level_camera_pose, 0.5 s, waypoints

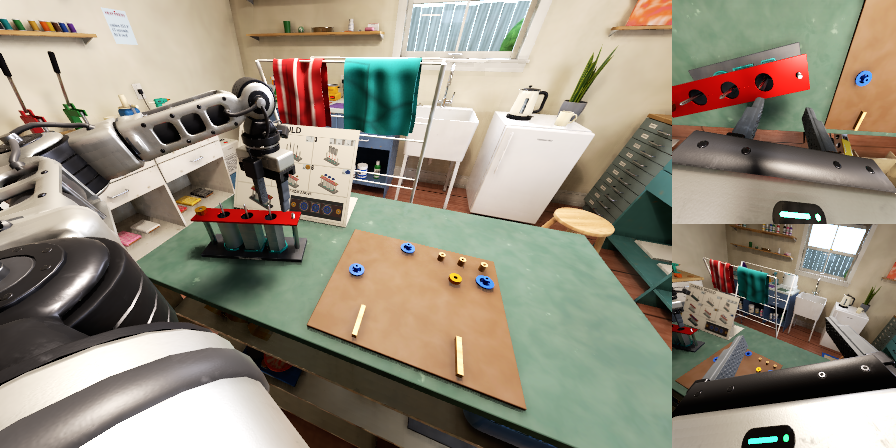R 354 2 74, -1 7 100, 91 -40 4, 110. L -142 276 443, 0 100 1, 87 0 -50, 55. Base. Head 41 38. Camera 459, 0 61 79, 100 0 0
R589500268499507600591460504110 L465569361500600501587500450055 B500500500 E500500

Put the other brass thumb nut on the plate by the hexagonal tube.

L511578351501600500588500452055 E499500
